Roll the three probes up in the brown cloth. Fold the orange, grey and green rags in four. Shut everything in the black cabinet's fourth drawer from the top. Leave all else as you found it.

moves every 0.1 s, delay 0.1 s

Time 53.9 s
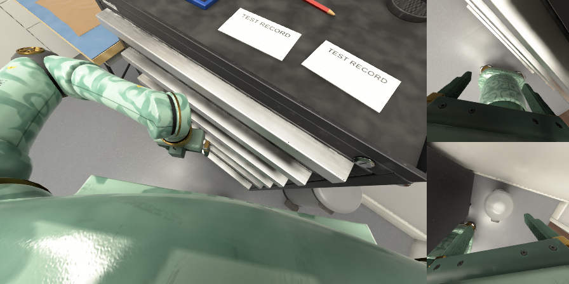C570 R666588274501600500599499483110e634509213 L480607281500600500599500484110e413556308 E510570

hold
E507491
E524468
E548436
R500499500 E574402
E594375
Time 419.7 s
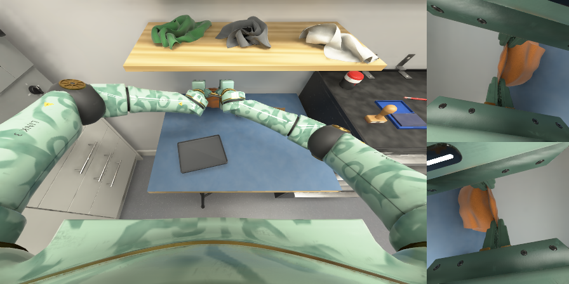C558 R510607389485543589500410544004e574575295 L488607389507544590500590456004e428551306 E500558

hold
hold
hold
R500502497 L500502496499500500500
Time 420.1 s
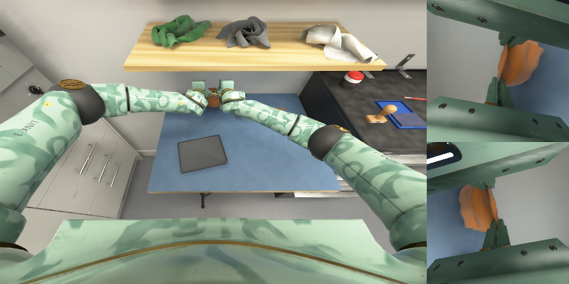C558 R510607389485543589500410544004e574575295 L488606389507544590500590456004e428551306 E500558

R500504493499500500500 L500504492
R500507488498500500500 L500507488498500500500
R499510486497500500500 L500510486497500500500
R499512485496500500500 L500512484496500500500
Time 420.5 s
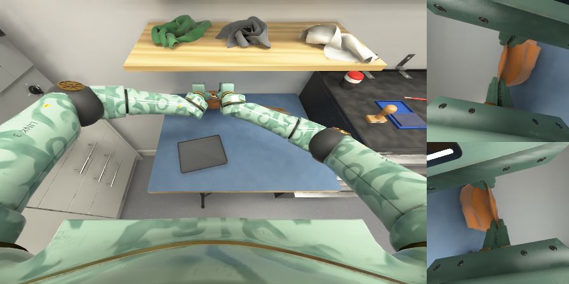C558 R510609385484545588500411546004e575577294 L488609386507546589500589454004e427552306 E500558

R500512485495500500500 L500513484496500500500
R500512485495500500500 L499513485495500500500
R500513485494500500500 L500513485494500500500
R500514485494500500500 L500513485494500500500e499499500
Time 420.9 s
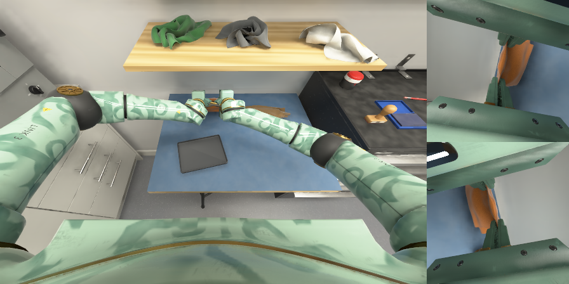C558 R510615379484551584500415552004e577579292 L487615379507552585500585448004e425554305 E500558

R500514485494500500500 L500514485494500500500
R500514485494500500500 L500514486493500500500
R500514485493500500500 L500514485493500500500
R500513485493500500500 L500513484493500500500
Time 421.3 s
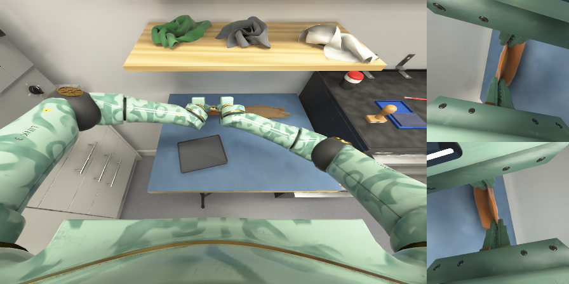C558 R510621373485559579500420559004e578581290 L487621373507560580500580440004e424555305 E500558

R500513485493500500500 L500513484493500500500
R500513484492500500500 L500513484492500500500
R500513483491500500500 L500513484492500500500
R500512483491500500500e503500500 L500512483492500500500
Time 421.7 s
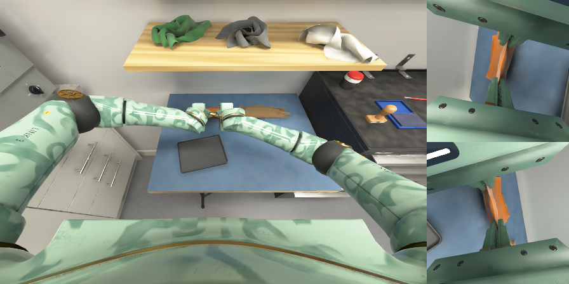C558 R510627367484567573500427568004e579583288 L487627366507568573500573432004e423556304 E500558

R500512483491500500500 L500512483491500500500
R500511483491500500500 L500511483490500500500
R500511483490500500500 L500510484490500500500
R500509486491500500500 L500508486492500500500
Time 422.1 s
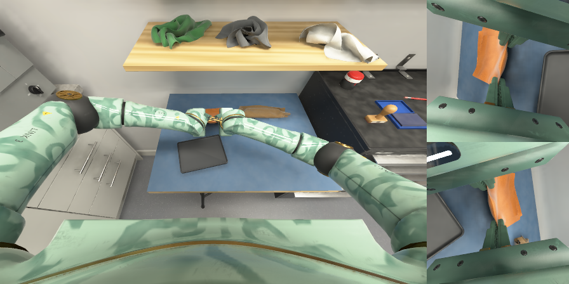C558 R510632359484576563501436577004e580583287 L487632359507577563500564423004e423556304 E500558

R500506491494500500500 L500506490494500500500e502495502
R500502495497500500500 L500503495496500500500e502495502
hold
R500500499499500500500
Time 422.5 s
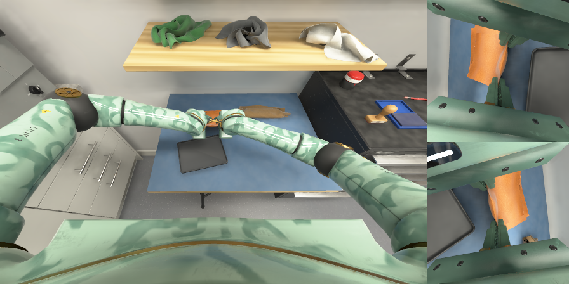C558 R510634356484580557501442582004e580584287 L487634356507582557500558418004e423555304 E500558

R500500500
hold
hold
hold
R500499499500500499510 L500499499500500500510
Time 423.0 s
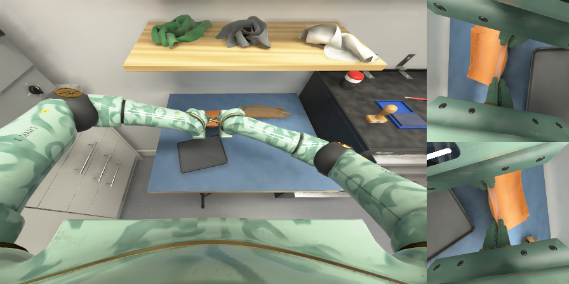C558 R510634356484581557501443582004e580583287 L487634356507582557500557418004e423555304 E500558

R500498499500500499512 L500499499500500501512
hold
R501498499500500500505 L500498499500500500505
R501497499
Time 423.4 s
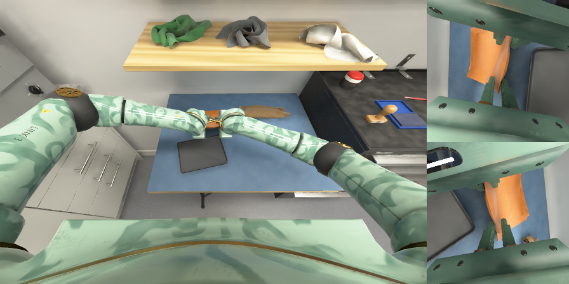C558 R510634356485581557500443582016e580583288 L487634356507582557500558418016e423555304 E500558

R500497499500500500505 L500497499500500500505
R500497499
L500497499
R500498499 L500498498
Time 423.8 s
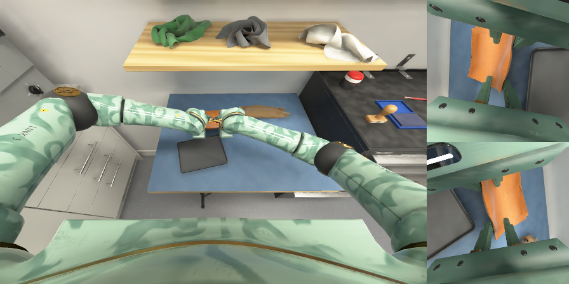C558 R510633355485581556500443582026e580583288 L487633356507582557500557418026e423554304 E500558

L500498499
L500499499
R500499499501499500503 L500499500500500500503
hold
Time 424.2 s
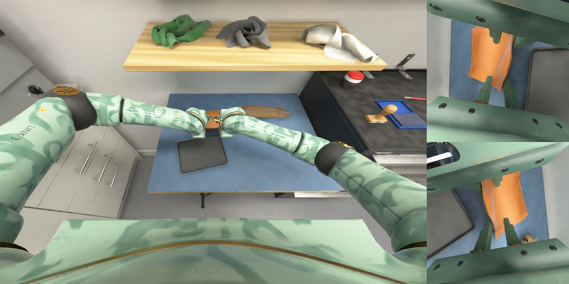C558 R510632355485581557500443582026e580583288 L487632355507582557500557418026e423554305 E500558

R500499500500500500500
R500500500
hold
hold
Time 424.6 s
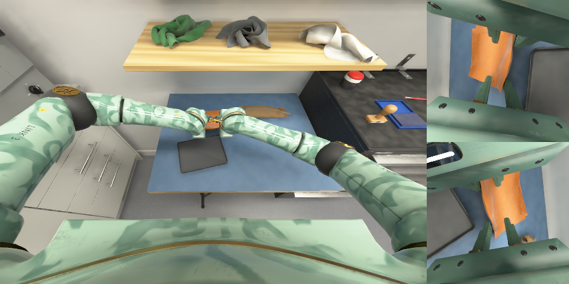C558 R510632355484581557500442582029e580583288 L487632355507582557500557418029e423554304 E500558

hold
R500497496 L500497496
R501494492501500500500 L499494492501500500500
R502491488502500500500 L498491488502500500500
R502488486502500500500 L499488485502500500500
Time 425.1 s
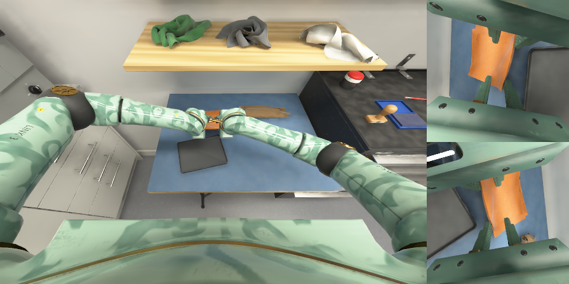C558 R510631354484581557500442582029e581583287 L487631354507581558500558418029e422554304 E500558

R501487485502501500500 L499487484502500499500
R500487484502501500500 L500487485503500499500
R500487485503500500500 L500487485
R500486485 L500486485502500501500
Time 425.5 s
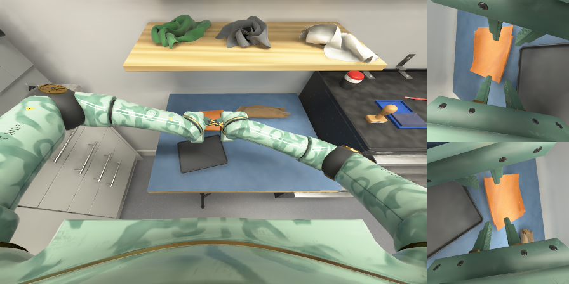C558 R510626348485579560500439580029e584584285 L487626348508579561500561421029e418552304 E500558

R500486485502500500500 L500486485502500501500
R500486486502500500500 L500486486502500500500
R500488489502500500500 L500488489502500500500
R500491493 L500491493
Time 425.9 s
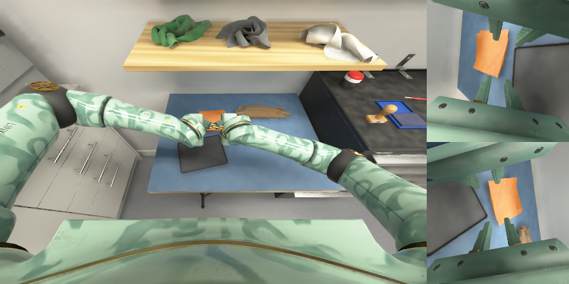C558 R510620341484576563500437577029e586585283 L487620341508577563500563422029e416551304 E500558

R500495496 L500495496
hold
hold
R500500500
hold
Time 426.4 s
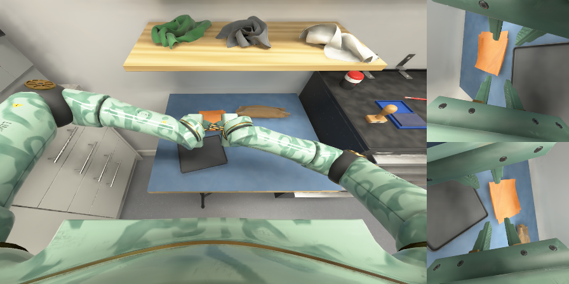C558 R510618339484576563500436577029e587585283 L487618339507577564500564423029e415550304 E500558

hold
B500498500
B499490500
B498480500
R503500499501500500500 B496469501
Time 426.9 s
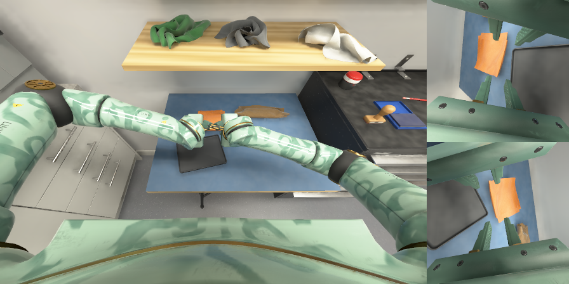C558 R511618339485576563500436577029e587585283 L487618339508577563500564423029e416550304 E500558

B495461501
B495454501
B495451501
B494449501
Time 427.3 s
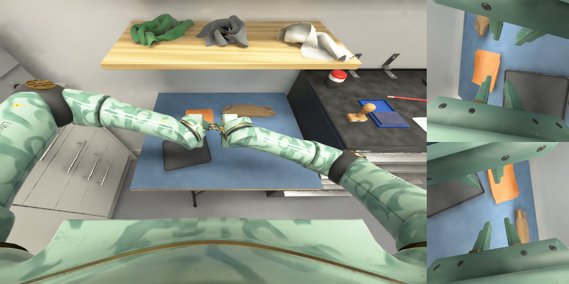C558 R510618340485575564500435576029e584586283 L487618339507577564500564423029e413550304 E500558

B494449501
B495454500
B496460500
B497469500
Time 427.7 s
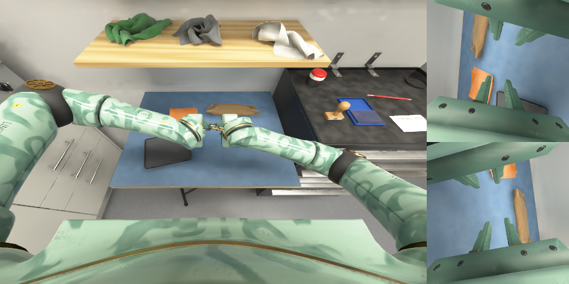C558 R510618340484575564500435576029e584586283 L487618339507577564499564423029e413550304 E500558

R498499500 L498500500 B497480501
B498491500
hold
hold
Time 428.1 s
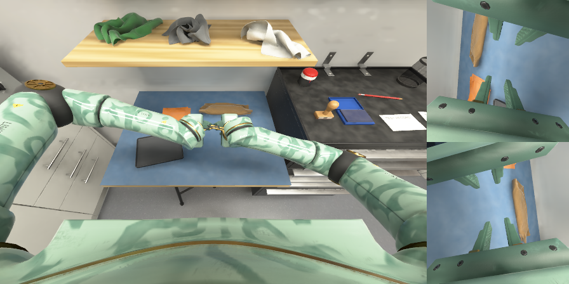C558 R510618340484575564500435576029e586586283 L487618339507577564499564423029e415550304 E500558

hold
hold
hold
hold
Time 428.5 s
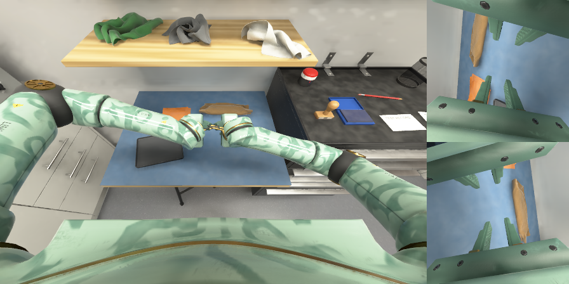C558 R510618340484575564500435576029e587586283 L487618339507577564500564423029e415550304 E500558

hold
R500497500 L500497500e498502498
R500491499e498497495 L500491499e496502494
R500485499e497493492 L500485499e496499492
